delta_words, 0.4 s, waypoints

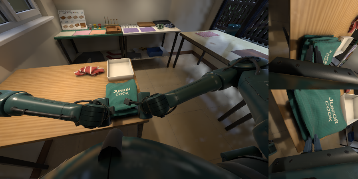R 16 428 293, -29 80 53, -8 -57 82, 8. L -131 427 263, -4 82 58, -16 -57 80, 6. Base. Head -10 46. Camera 1312, 0 72 69, 100 0 0

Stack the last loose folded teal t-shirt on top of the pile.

R right 0 tipaway 0 close 2 L right 0 open 15 B500501500
